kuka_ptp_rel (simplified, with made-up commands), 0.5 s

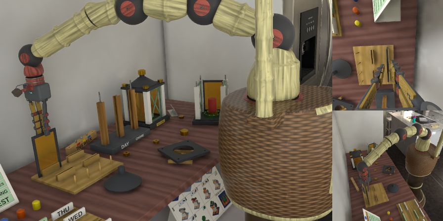R joints -25 64 13 39 0 64 112, 782 343 185, 0 0 -100, 100 4 0, 19. Torso joints 425. Base. Camera -476 1175 697, 60 -74 -31, -79 -61 -7

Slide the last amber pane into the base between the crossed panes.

PTP_REL {A1 -0.01, A2 4.87, A3 0.26, A4 -2.33, A5 0.00, A6 -2.85, A7 0.01}
